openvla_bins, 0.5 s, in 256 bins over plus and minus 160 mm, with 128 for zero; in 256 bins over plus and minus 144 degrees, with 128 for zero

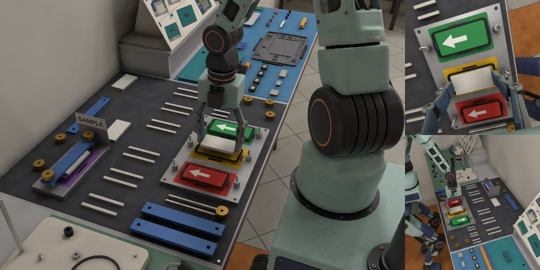R 43 12 1023, 0 78 62, 93 23 -29, 87. Base. Camera 1477, 0 -79 -62

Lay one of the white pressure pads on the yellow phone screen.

127 138 133 128 128 128 144 128 128 128
